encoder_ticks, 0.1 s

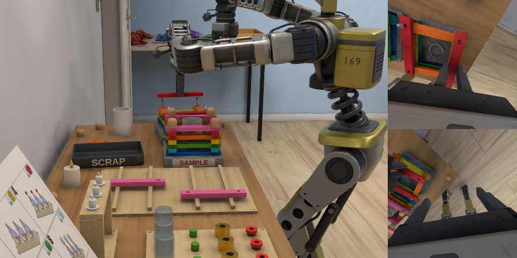R joints 104 20 -85 97 -76 98 -101, 402 -30 243, 0 0 -100, 0 -100 0, 110. L joints 81 29 -75 88 81 -100 99, 490 125 136, 0 0 -100, 68 -74 0, 21. Torso joints 370. Base. Camera -416 1614 509, 48 -83 -28, -87 -50 1
3231,2276,1083,3152,1188,3164,895,110,2965,2382,1198,3044,2974,908,3172,21,370,0,0,2048

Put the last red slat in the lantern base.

3231,2276,1083,3152,1188,3164,895,110,2962,2382,1197,3042,2972,912,3169,0,370,0,0,2048
